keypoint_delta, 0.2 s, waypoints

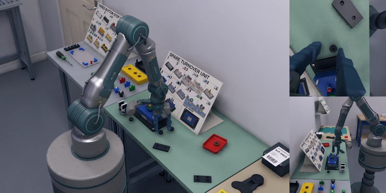R 37 1320 1561, -1 100 -1, -100 -1 -9, 47. Base. Camera 2218, -1 58 81, 100 2 0

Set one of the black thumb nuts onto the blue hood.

R500516500483500498519500502 B499499500
